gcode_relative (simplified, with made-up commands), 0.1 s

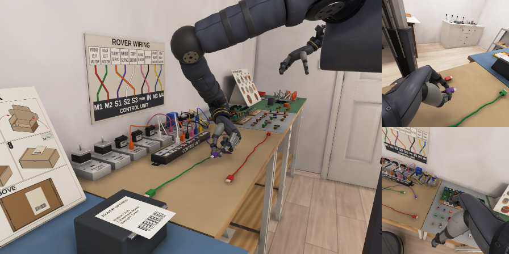R 466 -276 289, -13 31 -94, 92 39 0, 96, tips 15 -12 123, 21 106 124, 4 106 125, -13 107 122, -28 104 102. L 273 336 59, -21 67 -71, 95 30 0, 3, tips 16 -33 124, 16 -57 126, 7 -44 65, -10 -41 59, -21 -41 53. Base. Camera -299 826 335, 80 -54 -25, -55 -83 2

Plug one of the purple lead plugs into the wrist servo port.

T2 G91 G1 X6.1 Y2.3 Z19.4 A-1.7 B-0.7 C2.5 S0.1
